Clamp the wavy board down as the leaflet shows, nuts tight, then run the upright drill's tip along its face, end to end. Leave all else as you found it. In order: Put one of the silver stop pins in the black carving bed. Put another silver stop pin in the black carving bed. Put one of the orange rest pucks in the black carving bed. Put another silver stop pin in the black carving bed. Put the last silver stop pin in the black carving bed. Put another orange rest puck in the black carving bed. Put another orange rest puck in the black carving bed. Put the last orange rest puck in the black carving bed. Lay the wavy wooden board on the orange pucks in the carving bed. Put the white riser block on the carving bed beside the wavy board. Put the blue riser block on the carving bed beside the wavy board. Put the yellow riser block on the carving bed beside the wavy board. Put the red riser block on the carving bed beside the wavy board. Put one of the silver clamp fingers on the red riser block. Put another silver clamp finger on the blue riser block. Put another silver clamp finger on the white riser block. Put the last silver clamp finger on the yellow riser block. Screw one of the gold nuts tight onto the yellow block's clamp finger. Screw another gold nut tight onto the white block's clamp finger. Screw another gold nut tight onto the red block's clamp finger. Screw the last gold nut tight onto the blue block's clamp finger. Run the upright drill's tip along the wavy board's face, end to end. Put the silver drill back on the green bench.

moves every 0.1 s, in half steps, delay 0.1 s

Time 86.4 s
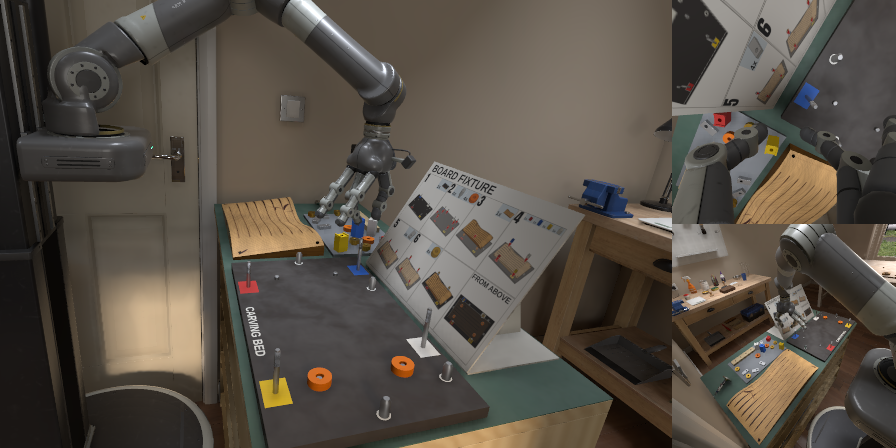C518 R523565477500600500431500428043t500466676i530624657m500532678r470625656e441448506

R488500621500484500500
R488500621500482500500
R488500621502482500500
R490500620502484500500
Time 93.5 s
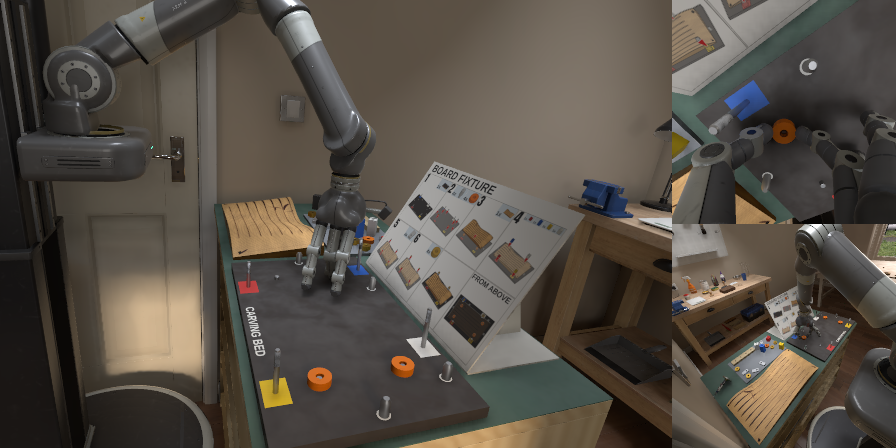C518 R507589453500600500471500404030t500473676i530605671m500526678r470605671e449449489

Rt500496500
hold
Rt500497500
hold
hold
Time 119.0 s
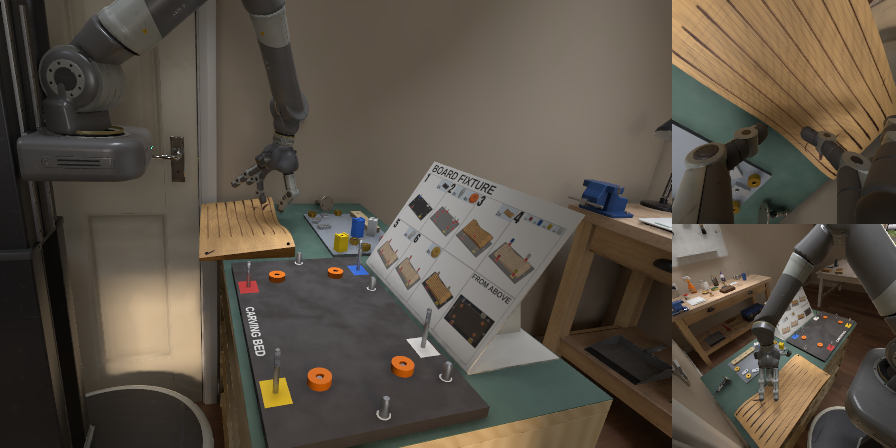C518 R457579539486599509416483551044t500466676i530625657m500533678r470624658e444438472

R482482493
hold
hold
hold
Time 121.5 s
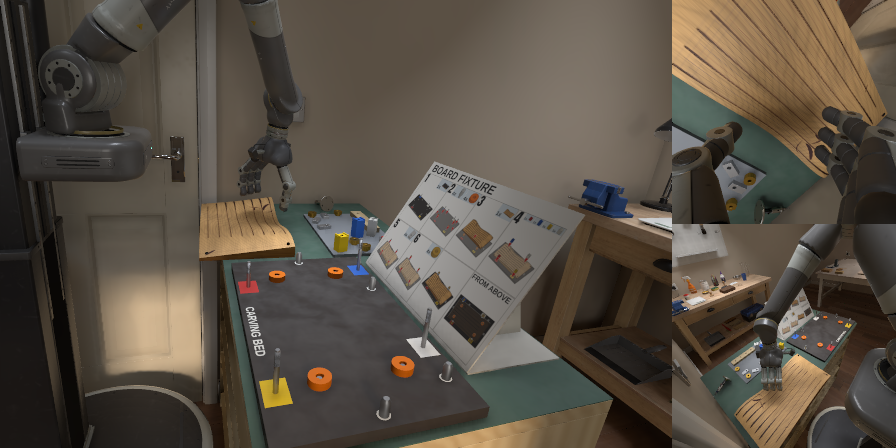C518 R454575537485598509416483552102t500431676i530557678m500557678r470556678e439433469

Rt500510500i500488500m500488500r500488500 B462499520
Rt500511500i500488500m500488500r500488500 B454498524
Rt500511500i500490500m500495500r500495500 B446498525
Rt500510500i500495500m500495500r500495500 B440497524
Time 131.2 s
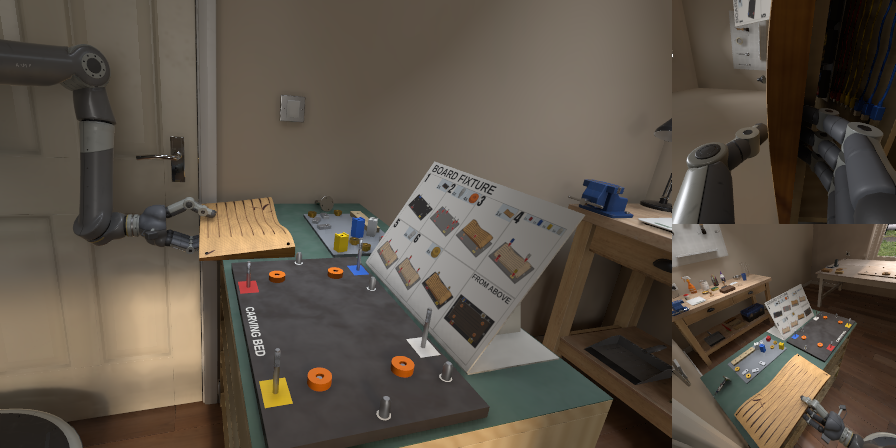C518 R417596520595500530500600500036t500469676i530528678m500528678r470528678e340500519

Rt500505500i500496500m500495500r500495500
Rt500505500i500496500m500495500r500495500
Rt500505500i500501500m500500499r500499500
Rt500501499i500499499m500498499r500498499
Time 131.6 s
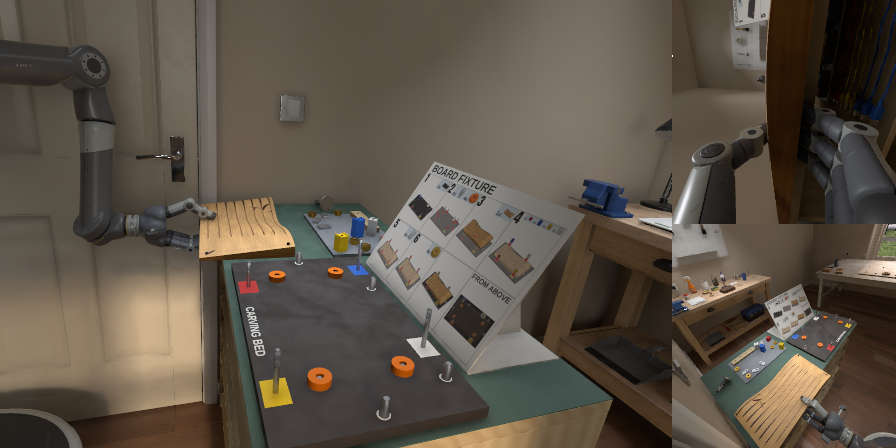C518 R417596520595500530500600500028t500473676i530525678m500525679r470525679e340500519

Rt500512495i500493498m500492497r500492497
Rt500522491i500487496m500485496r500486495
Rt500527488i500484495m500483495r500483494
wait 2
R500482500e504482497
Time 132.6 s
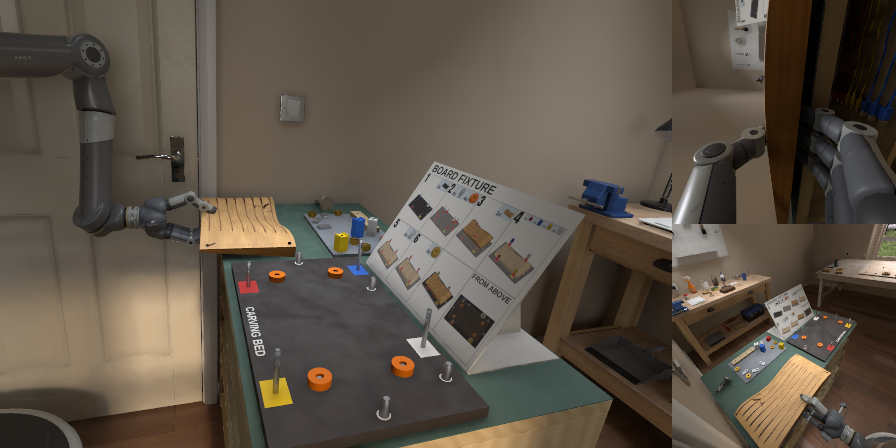C518 R417590520595502530498600499025t500476675i530524677m500524678r470524678e341494518

R505450497503500493500
R507450494
R509448492t500528487m500484496e504464489
R513440485e507456484
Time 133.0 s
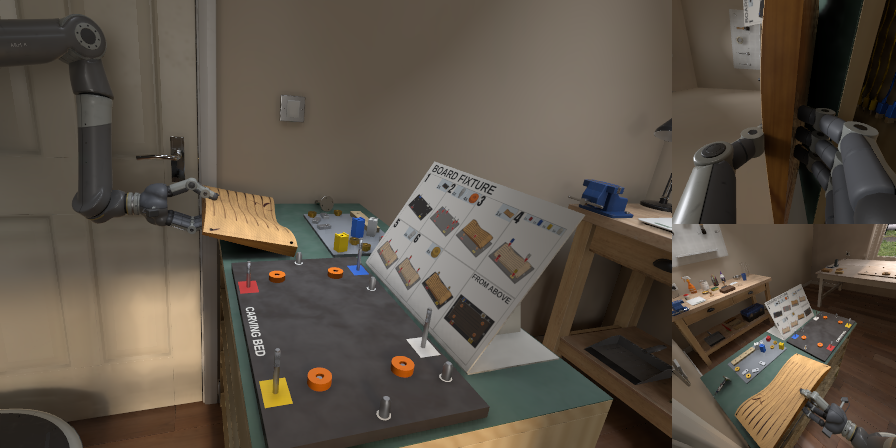C518 R418582520595502530498600499027t500474676i530524677m500524677r470524677e340484517

R517434476504500491500
R520436467
R522446461
R525460446
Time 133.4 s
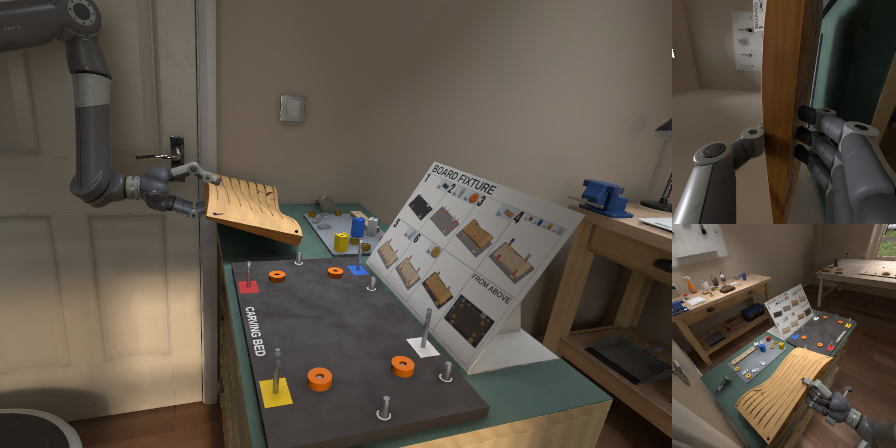C518 R422568514595502530498600499028t500474676i530525677m500525678r470525677e341472512

R527474431e530504486
R528486419
R533492411
R534494407e549536482
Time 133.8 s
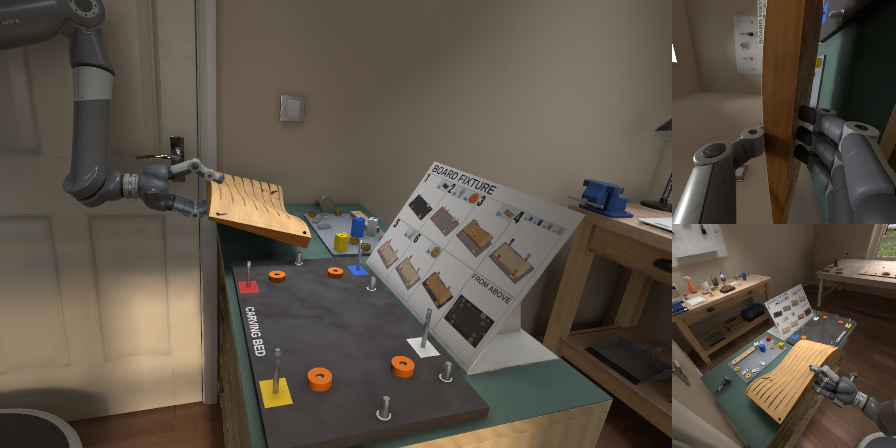C518 R427565501595502530498600499028t500474676i530525677m500525678r470524677e347469508

R534494407e557534472
R533492405e557536468
R533494405502500491500e556538466
R532494408504500489500e559538461
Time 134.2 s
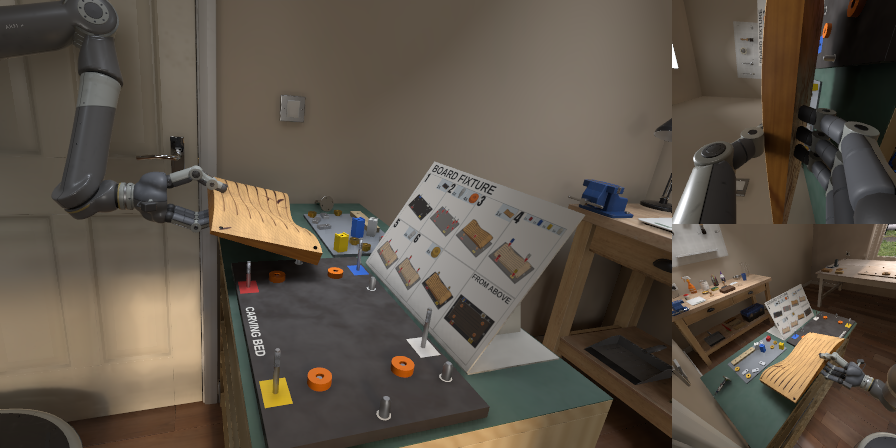C518 R436565477595502530498600499028t500474676i530525677m500525678r470525677e357475502

R534492407e560536455
R534492407504500489500e559532449
R534494407t500529486m500483495r500484496e558528443
R534494407e556526437
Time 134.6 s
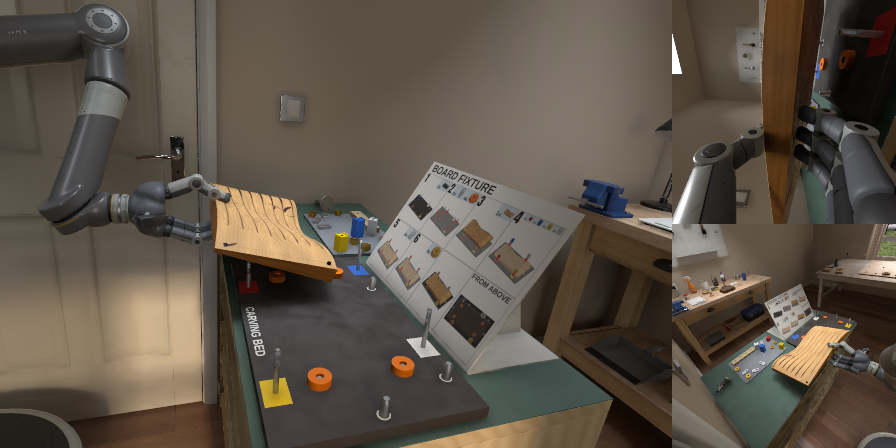C518 R443565457595501531499600500028t500474676i530525677m500525678r470525677e369482493

R531492406e555524429
R531492406e552518426
R532494408e546522427
R534494409504498491500e543522424
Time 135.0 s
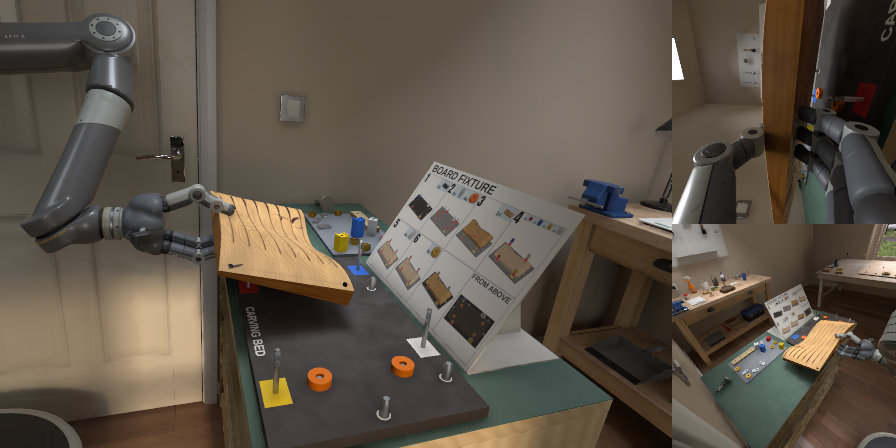C518 R450565437595501531499600500028t500474676i530525677m500525678r470525678e379487480

R533494411e539520422
R533494422502500491500e530514437
R532496438e523514444
R531498453e517514456
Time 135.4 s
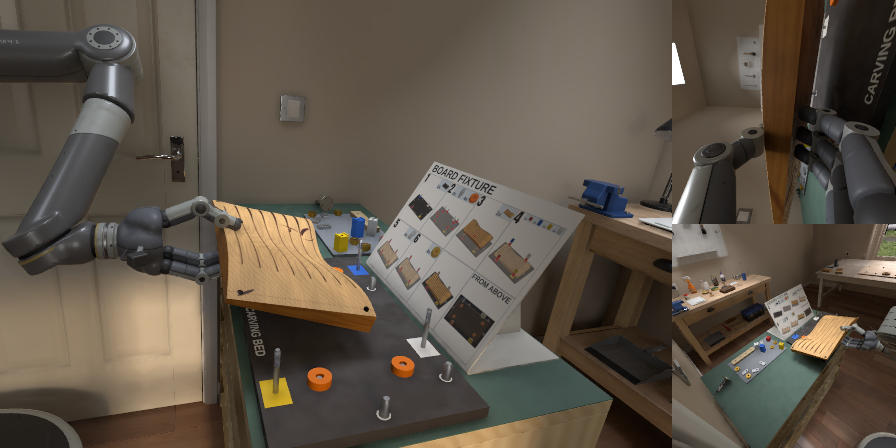C518 R457565420595501532499600500028t500474676i530525677m500525678r470525678e386494467

R532498457e515516462
R533500461e513518463
R535500462e511518465
R538502466e510522467
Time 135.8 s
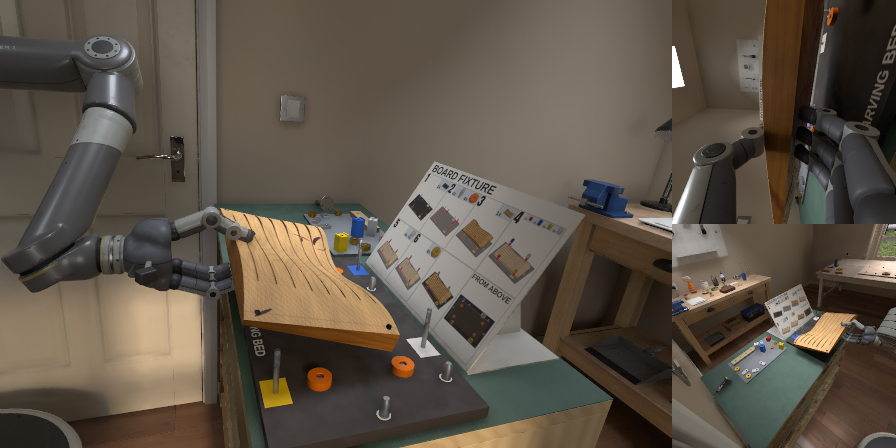C518 R465566409595500532500600500028t500474676i530526677m500525678r470525678e389499460

R540500467e511520473
R541502469e509522474
R541502471e505520474
R537502474e504524473
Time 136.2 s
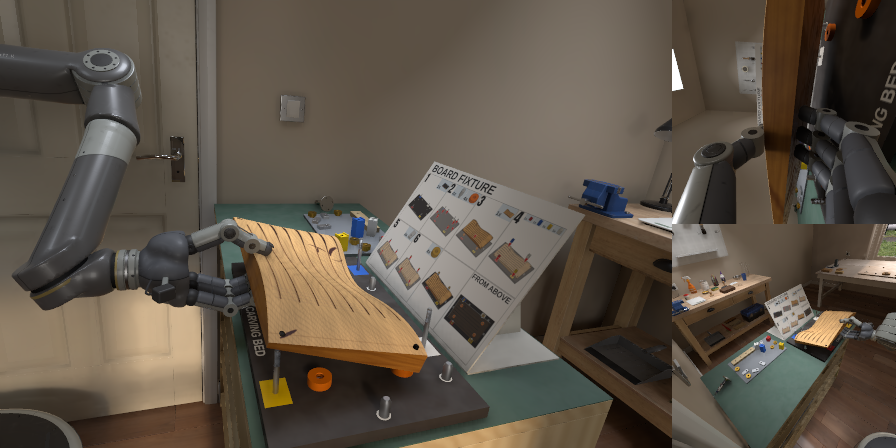C518 R475568402595501532500600500028t500474676i530526677m500525678r470525678e390505454

R532500477e503520477
R518496488e501510487
R504494497e501502494
Re501494496
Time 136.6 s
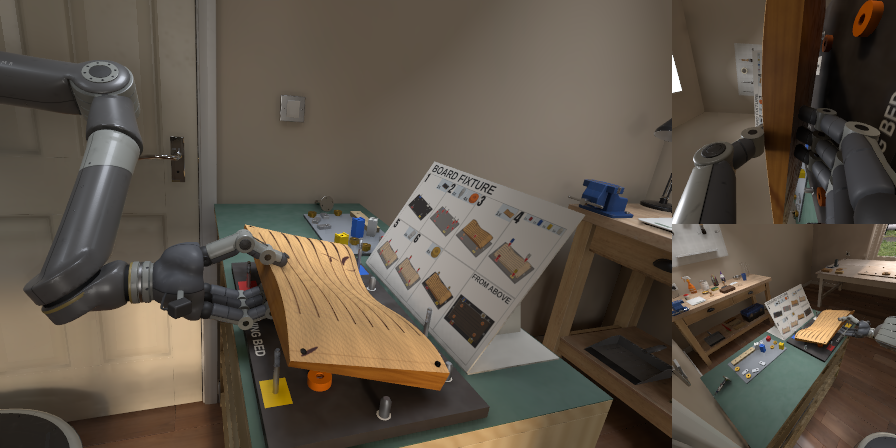C518 R481570398595501532499600500028t500474676i530526677m500525678r470525678e391510451

hold
R500494500
hold
R502496502
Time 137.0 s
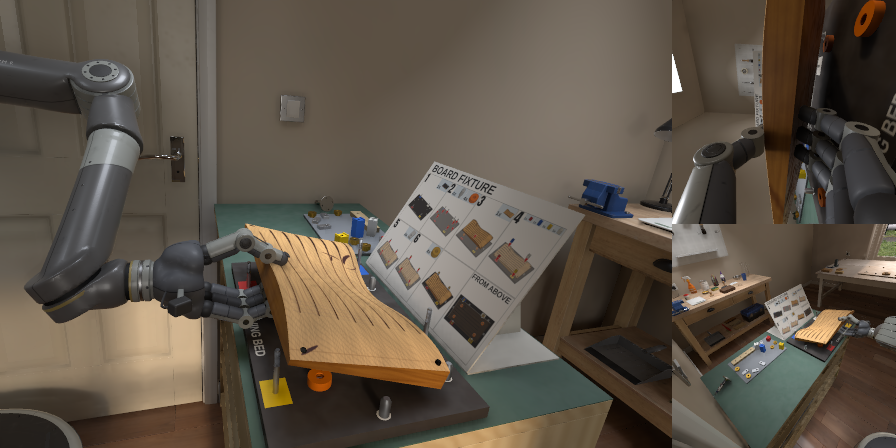C518 R481570398595501532499600500028t500474676i530526677m500525678r470525678e391510451

R511500506t500530485
R518502507502500489500
R516502507
R511502504502500491500
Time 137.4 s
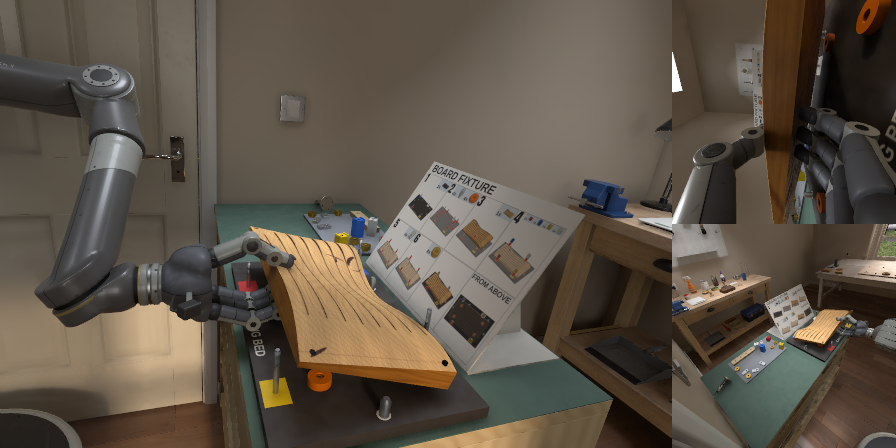C518 R484571399595500532501600499028t500474676i530526677m500525678r470525678e391512451

R505504503
R503504504501500494500
R498504502500500498500
R496504501498500502500
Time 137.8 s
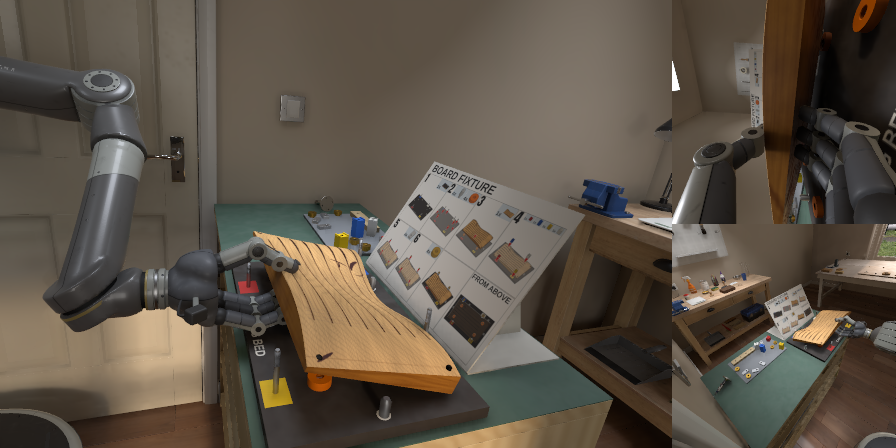C518 R485574399595501532499600498028t500474676i530526677m500526678r470525678e391514451

R494508499498500509500
R496510499497500513500
R496512501497500513500
R494512499495500515500t500526488i500480494m500479493r500481494
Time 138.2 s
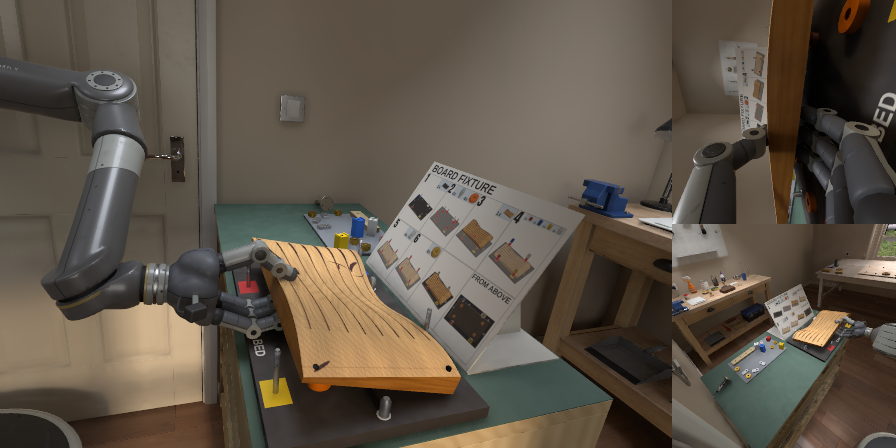C518 R485576399594512532489599495026t500478674i530527678m500527679r470527679e390514454

R494512499493500518500
R496510499493500518500t500523489r500479493
R494510499494500520500
R498512500492500528500t500511496i500489497m500489497r500490497
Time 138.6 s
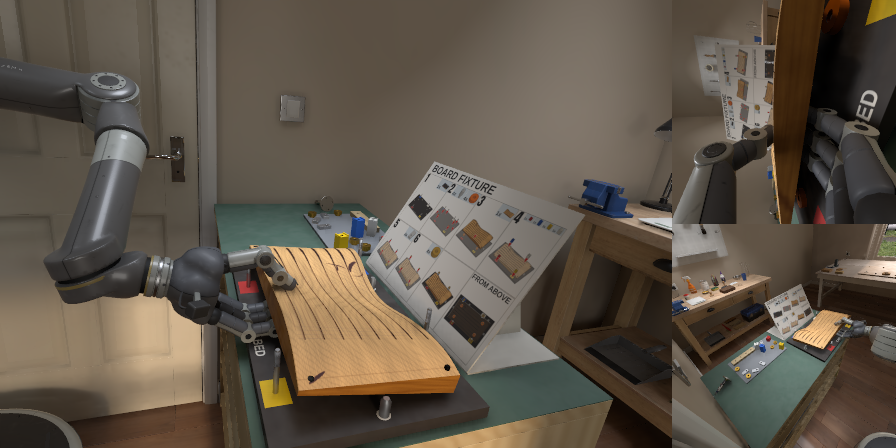C518 R484580399592525531477597491024t500480672i530528679m500527679r470527679e389515458

R500504500493500526500t500499501i500500499m500499500r500499500
R502496502496500519500t500497501i500501500m500501500r500501500
R504494501495500517500t500496501i500502500m500502500r500502500
R507494503493502518500t500495500i500502499m500502499r500502499
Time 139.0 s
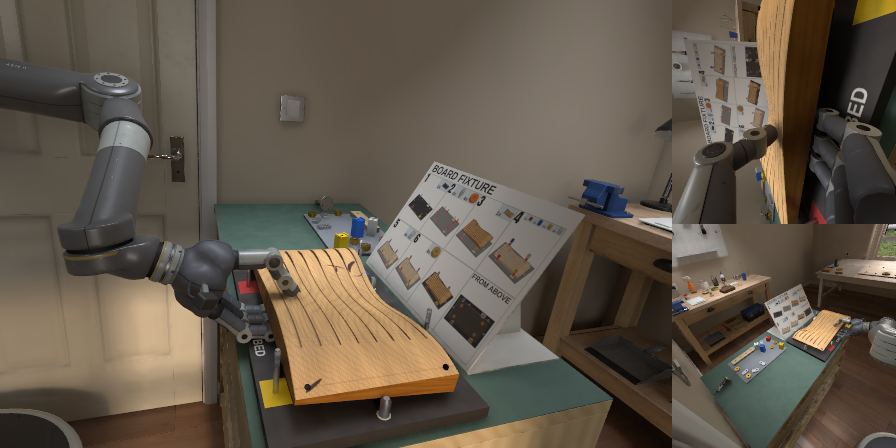C518 R485582399586541530461591487028t500479673i530531679m500531680r470530680e388515461

R507494503493502518500t500490501i500505499m500505498r500505498
R507494503495500515500t500484502i500510498m500509498r500509498
R507496503495500515500t500485502i500508498m500508497r500508497
R507498503493500518500t500488502i500505498
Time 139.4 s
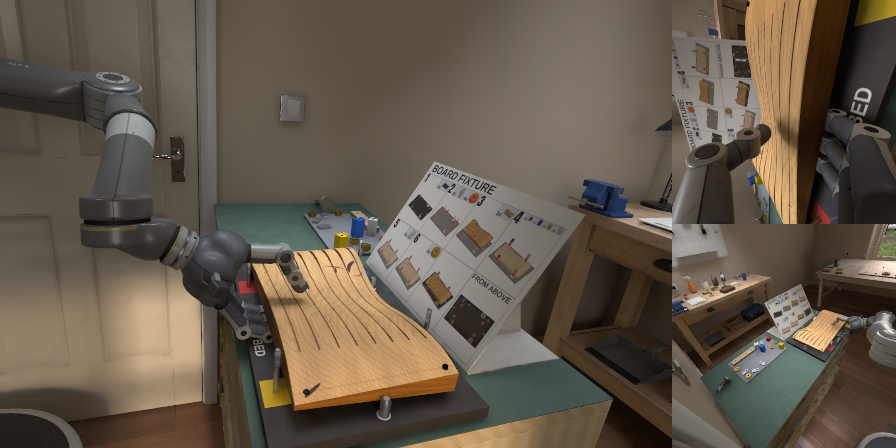C518 R487581400580552528450585483049t500468674i530541679m500541679r470541679e387514464

R505500503493500518500
R502500502493500518500m500499499r500499499
R504500501493500518500i500498500m500497500r500497500
R498500498497500513500m500496500r500496500
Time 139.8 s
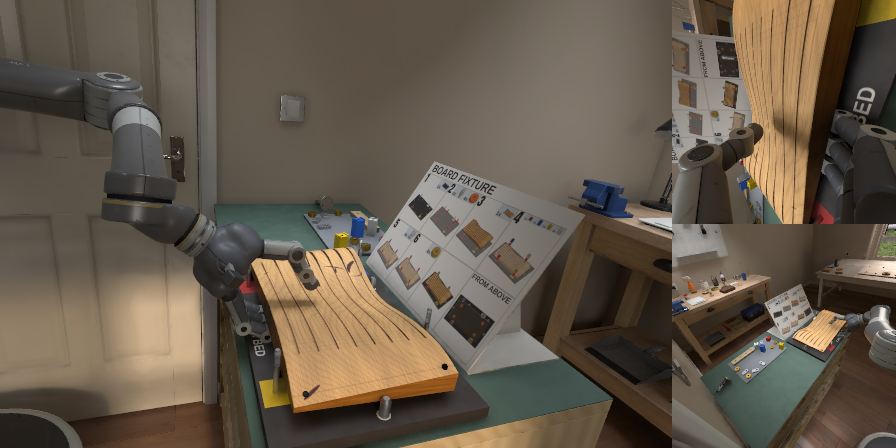C518 R488582401573563525440577479062t500459676i530545677m500545677r470545677e387514465

R483498495i500496500m500495500r500495500
R476496493t500499500i500496500m500494500r500494500
R474496493498500500500i500496500m500494500r500494500
R478496492i500496500
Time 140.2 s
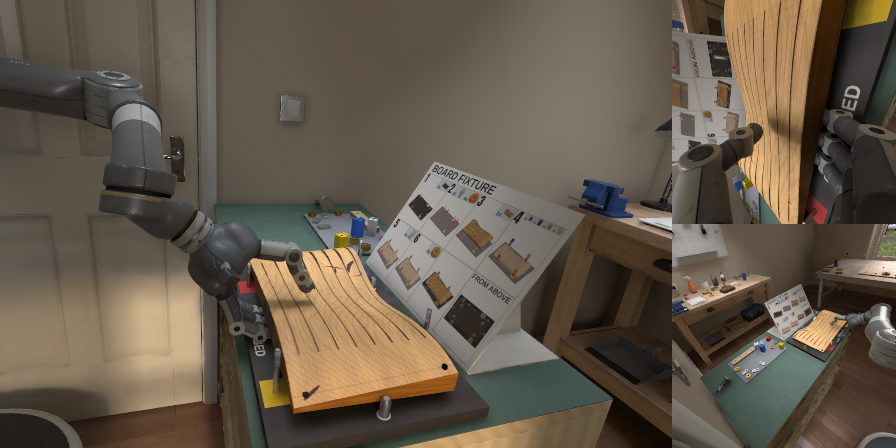C518 R485582399571566525438575478060t500459676i530543678m500542678r470542678e387513465

R480496494m500495500r500495500
R482496493i500497500
R483496495i500497500m500496500
R487496497500500502500
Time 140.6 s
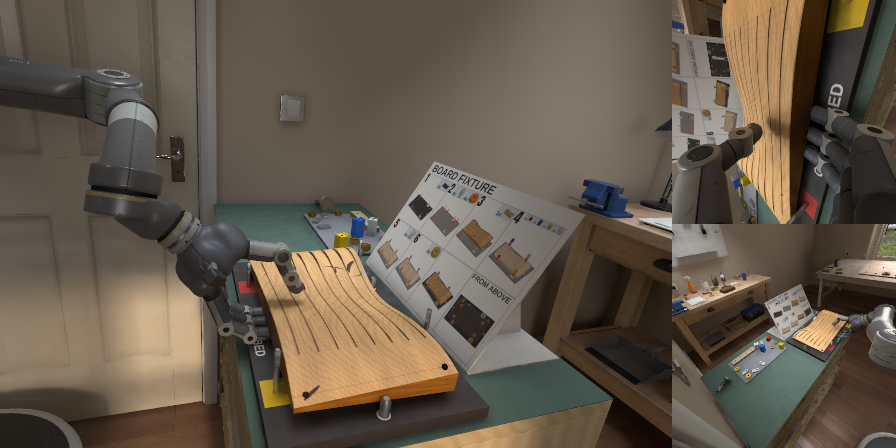C518 R481582398571566524438575478058t500458676i530541678m500540678r470540678e387513466

R494496499
Ri500500501m500501500r500501500
Ri500501500m500502500r500502500
hold
Rr500502500
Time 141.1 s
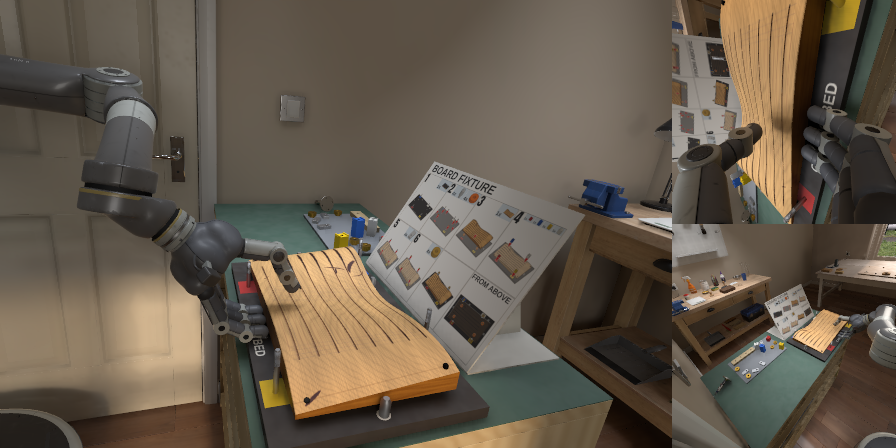C518 R480582398570567524437575478056t500458676i530539678m500538678r470538678e387512466

Rm500501500
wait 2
R482496493
R463490487
R456482487498500502500
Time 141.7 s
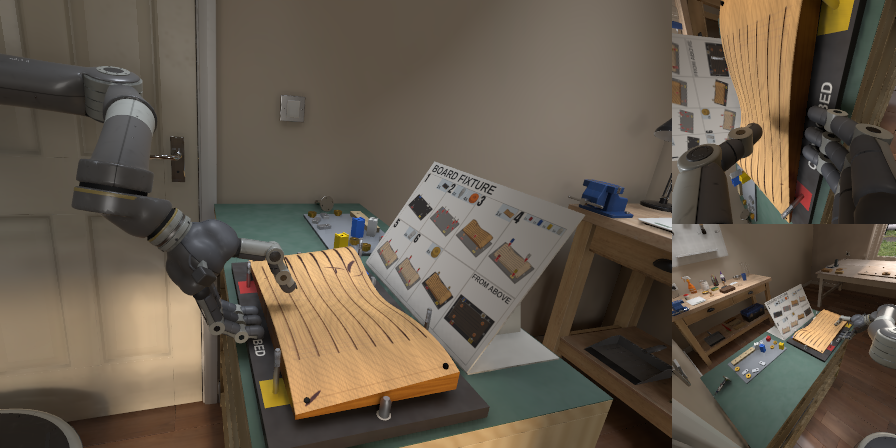C518 R477582397570567524437574478057t500458676i530540678m500539678r470540678e387511466

R459472488498500509500e498480509
R461454488494500520500e498474509
R459438488490500533500
R463432498486500542500
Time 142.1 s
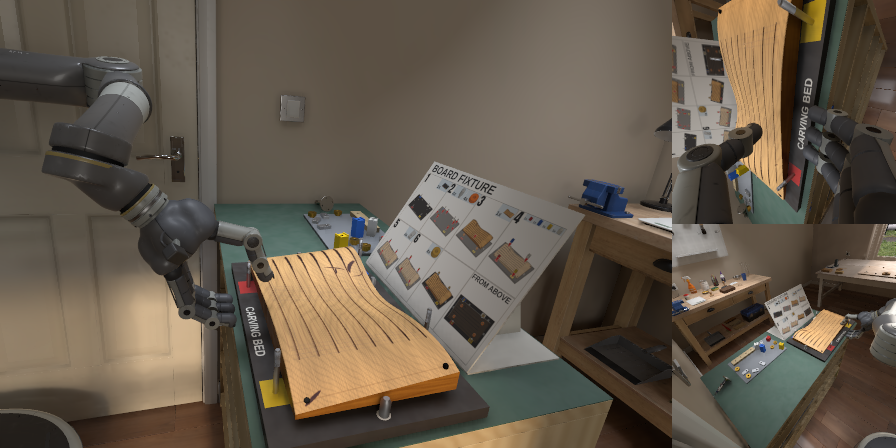C518 R468574394563574522430567476058t500458676i530540678m500539678r470540678e386506468

R467434507484500548500
R472444512484500550500
R478456513485500546500
R489472508490500529500
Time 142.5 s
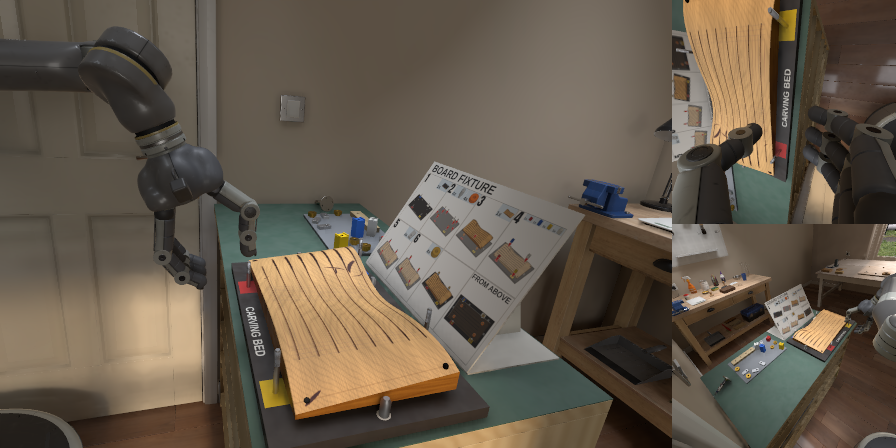C518 R460561395534593512412536470058t500458676i530540678m500539678r470540678e385498471

hold
hold
hold
hold
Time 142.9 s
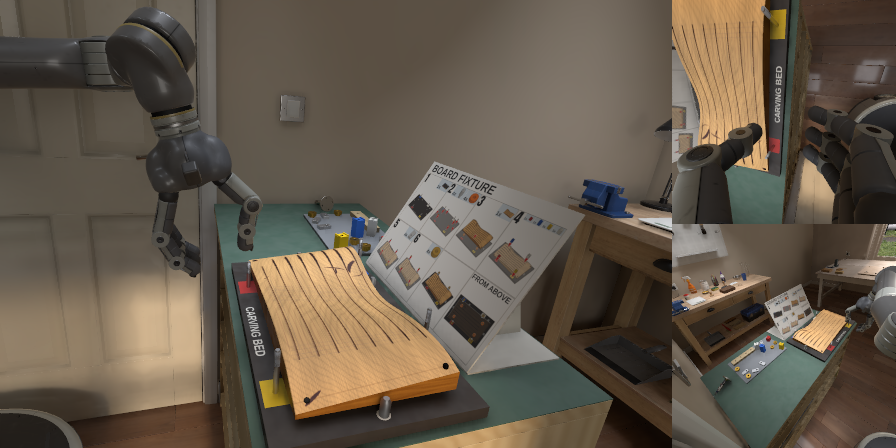C518 R459559396526596509409528469058t500458676i530540678m500539678r470540678e385496471

R500500500500502500500
R502500500502504498500
R505500497501508496500
R507498496503510495500
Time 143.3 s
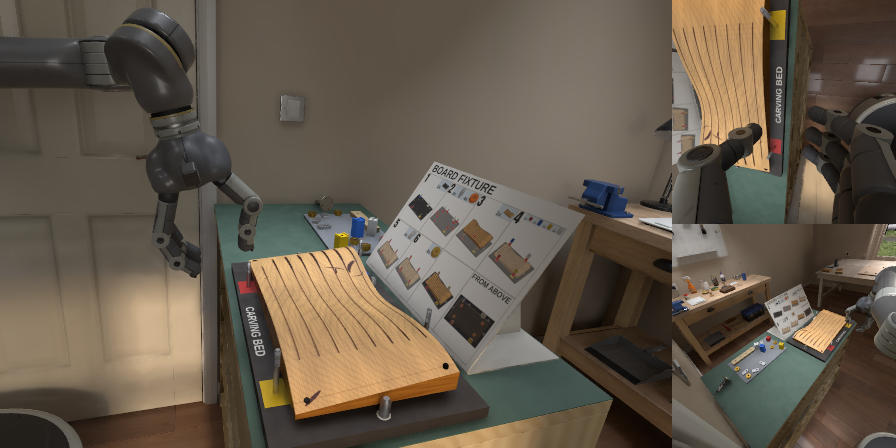C518 R459559395528596509409529471058t500458676i530540678m500539678r470540678e385496471

R509498496505514495500
R513498493507518492500
R514498491506520491500e498486500
R514498489508524488500e496476501
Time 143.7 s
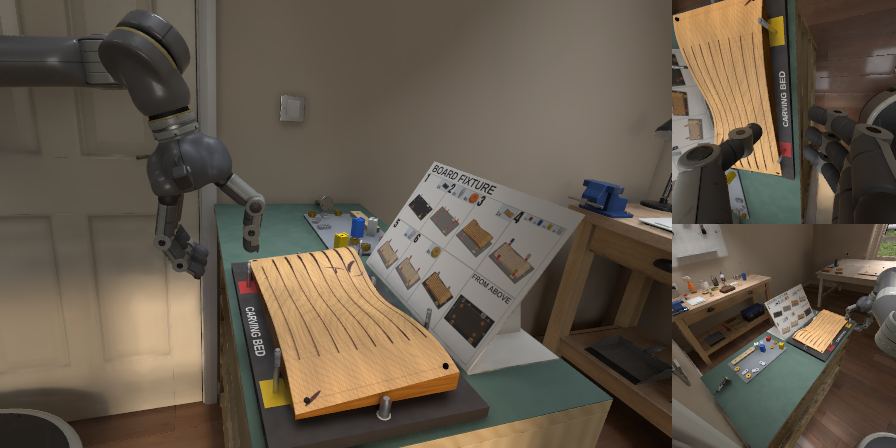C518 R461559394532594509408533481058t500458676i530540678m500539678r470540678e385495471

R514498489508526488500e496476501
R516498487510530488500e496478501
R518498486512532487500e496478501
R515498483512536487500e496478501
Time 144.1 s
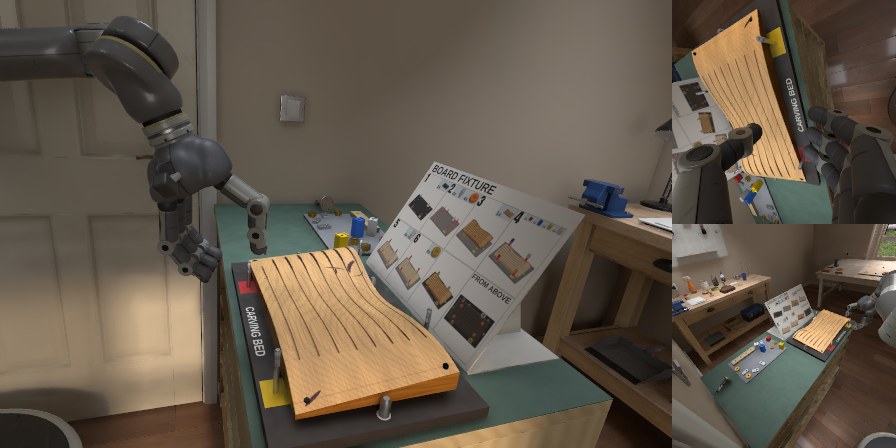C518 R465559392542590508409542503058t500458676i530540678m500539678r470540678e384490470

R512498479512538487500e495478503
R512498479513540485500e494474501
R510500478515544485500e492470502
R505502476518546486500e492466500
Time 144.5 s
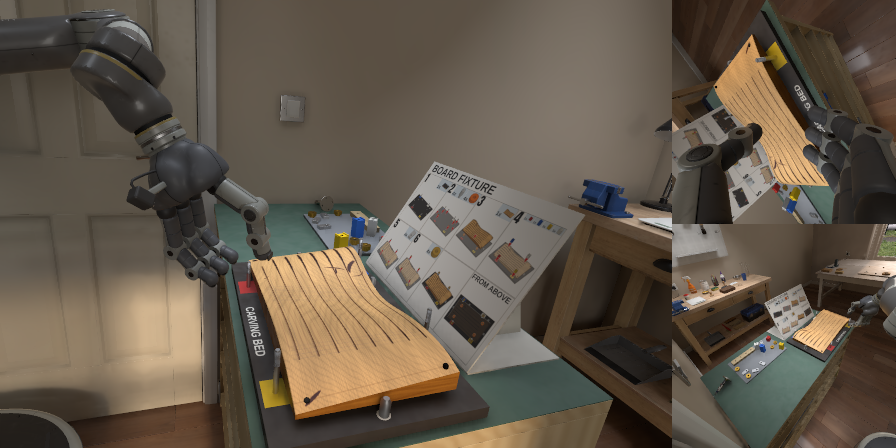C518 R469558387553585503419549532058t500458676i530540678m500539678r470540678e383485470

R503504477518546486500e491466498
R499506476518548486500e489464498
R493508477518550488500e488464500
R490510480520552488500e487462499
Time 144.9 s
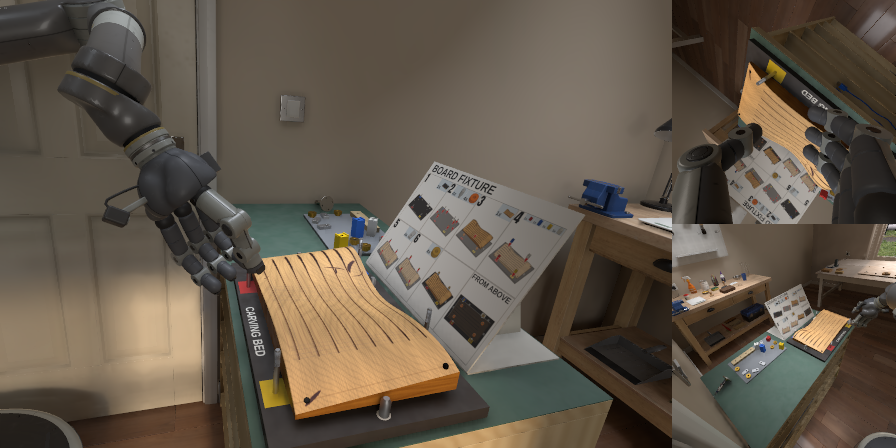C518 R469559381562578493446549568058t500458676i530540678m500539678r470540678e382477469

R489516484522554487500e487462497
R488522490526556486500e486460493
R491526508534556485500e485456487
R500530529541556483500e486452480
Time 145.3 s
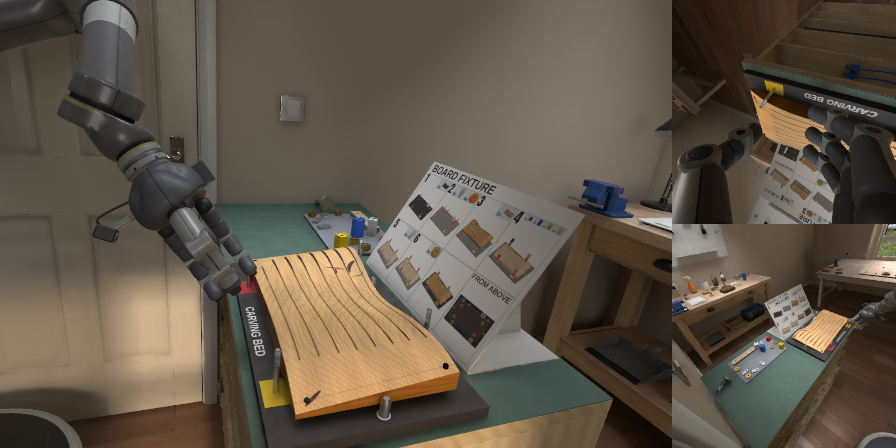C518 R467563378564574481484536592058t500458676i530540678m500539678r470540678e379468468

R508530547546554484500e485452477
R513526561546550484500e485454475
R515520570548548486500e482454473
R512514579549548488500e480452472
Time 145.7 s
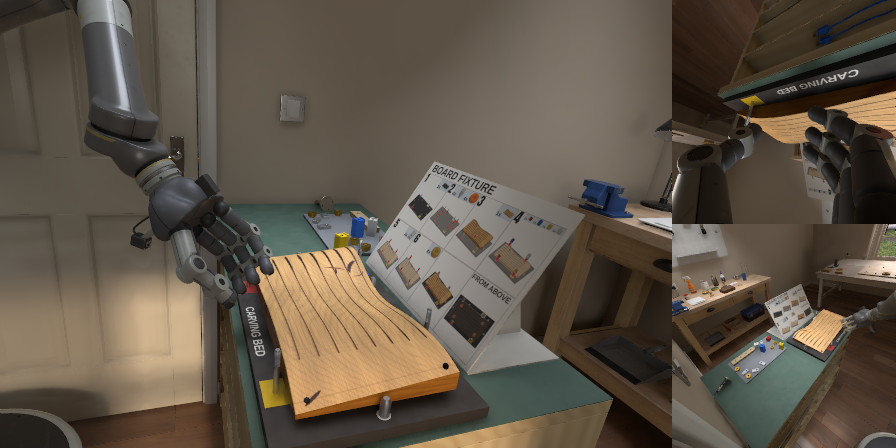C518 R469570389566573481526502596058t500458676i530540678m500539678r470540678e376458463

R510508586549548490500e478452472
R507500591549548492500e476452472
R506492597552550493500e474454473
R503486593552556495500e472458475
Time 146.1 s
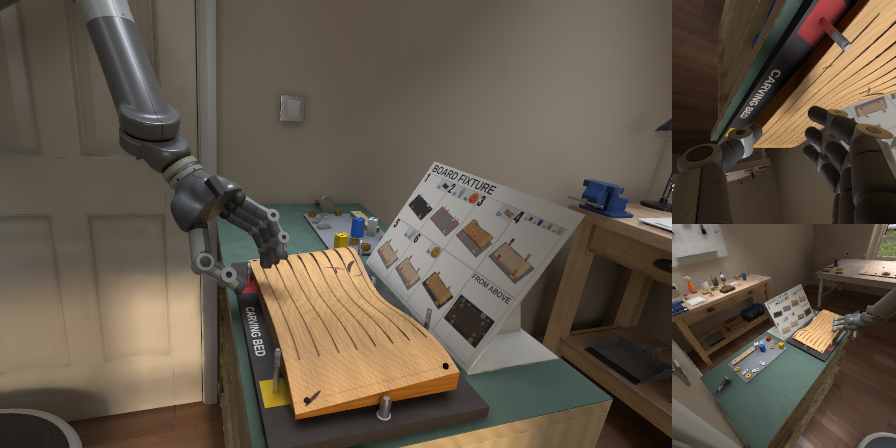C518 R471571406565574483555469578058t500458676i530540678m500539678r470540678e371448458

R503482581550562496500
R500480561545564499500
R498482547541564500500
R496484538537566501500e491488498
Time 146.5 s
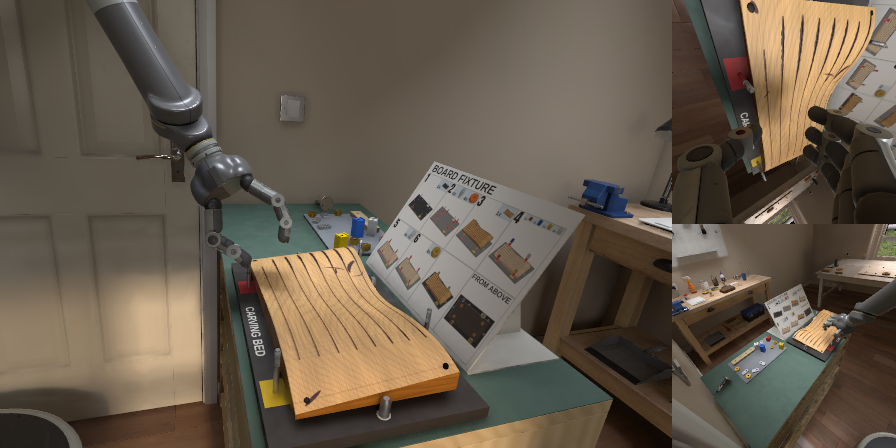C518 R471567425559579481581445522058t500458676i530540678m500539678r470540678e366441454

R490488541535566501500e492490500
R486486542533564501500e492492500
R483486544531564502500e492492500
R480484549531562502500e492492500
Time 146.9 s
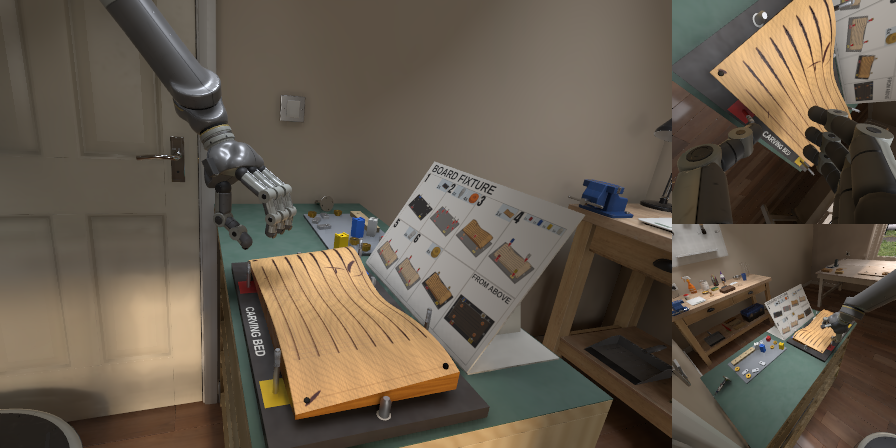C518 R469564432549584477579446472058t500458676i530540678m500539678r470540678e363438455

R476484550529560504500e492492502
R472484553526558505500e494494501
R470484553524556505500e494494501
R469484556524554505500e494494501
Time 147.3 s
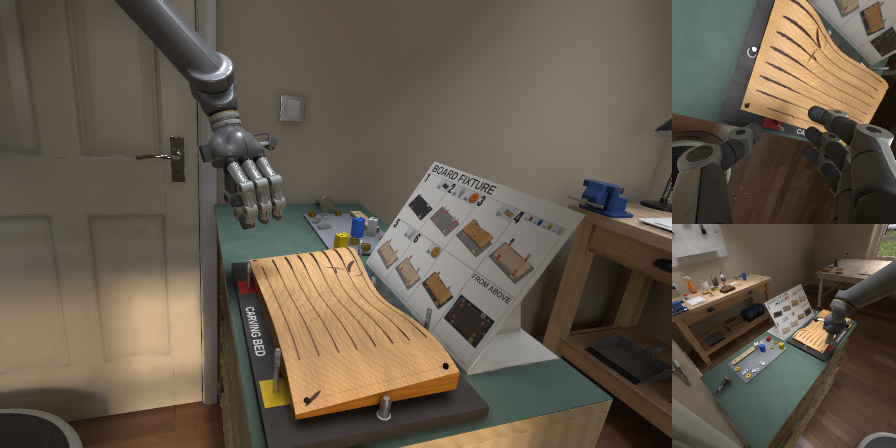C518 R462561445534591476552460424058t500458676i530540678m500539678r470540678e361437455

R467482556522552508500e494496501
R466480554520548508500e494496501
R466480554518546508500e496496501
R468480552516542509500e496496501
